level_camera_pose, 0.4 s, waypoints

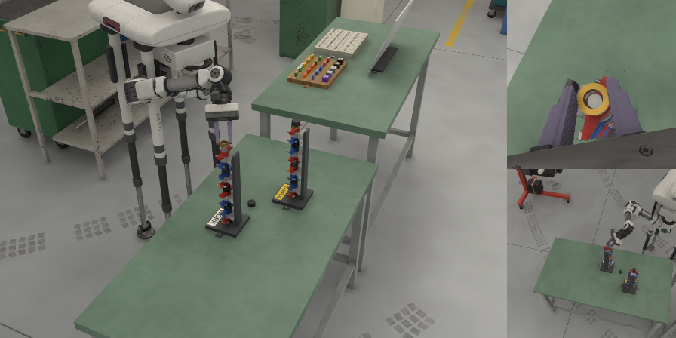R -116 991 1564, 6 71 -70, -100 0 -8, 30. Base. Camera 1354, -1 58 82, 100 2 0
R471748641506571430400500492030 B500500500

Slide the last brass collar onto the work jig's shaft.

R471752641506571430400500492000
